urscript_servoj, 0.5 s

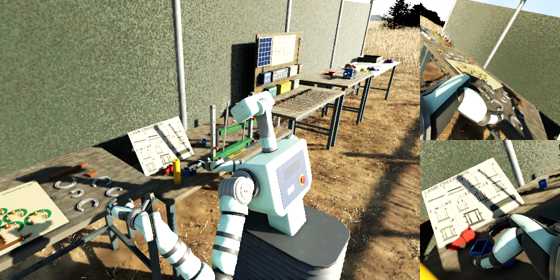R joints 49 31 -37 82 -7 -32 147, 705 -87 45, 55 78 -31, 82 -58 0, 52, tips 13 7 105, 20 72 106, 5 72 105. L joints -9 38 74 125 102 -68 84, 370 542 311, 83 -52 -19, -54 -84 -5, 33, tips 12 -16 104, 20 -62 106, 5 -62 105. Torso joints 125. Base. Camera -376 876 883, 62 -67 -41, -74 -68 -2
servoj([0.8476, 0.5361, -0.6464, 1.4369, -0.1149, -0.5665, 2.5665]) # right
rq_move(89) # right
set_thumb([0.013, 0.007, 0.105]) # right
set_index([0.020, 0.072, 0.106]) # right
set_middle([0.005, 0.072, 0.105]) # right
servoj([-0.1578, 0.6620, 1.2856, 2.1865, 1.7801, -1.1940, 1.4745]) # left
rq_move(151) # left
set_thumb([0.012, -0.016, 0.104]) # left
set_index([0.020, -0.062, 0.106]) # left
set_middle([0.005, -0.062, 0.105]) # left
set_torso([0.125])
set_base([0.000, 0.000, 0.0000])

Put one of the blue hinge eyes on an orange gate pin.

servoj([0.8493, 0.4722, -0.6333, 1.3425, -0.2082, -0.5049, 2.5775]) # right
servoj([-0.1584, 0.6621, 1.2867, 2.1872, 1.7811, -1.1939, 1.4747]) # left
rq_move(150) # left
set_index([0.020, -0.061, 0.106]) # left
